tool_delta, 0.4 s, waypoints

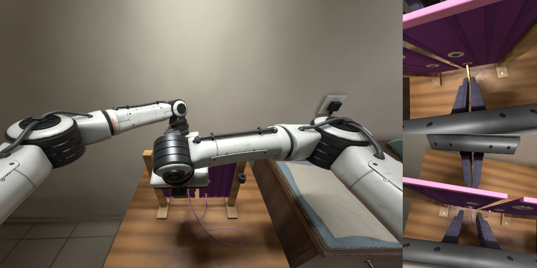R -49 405 253, 0 94 34, 100 0 2, 32. L -52 437 335, 14 93 -35, -99 14 -1, 5. Base. Head 0 35. Camera 1376, 0 58 82, 100 0 0

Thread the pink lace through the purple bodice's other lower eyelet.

R518525416508504474500 L503493442504497488495 B500500500
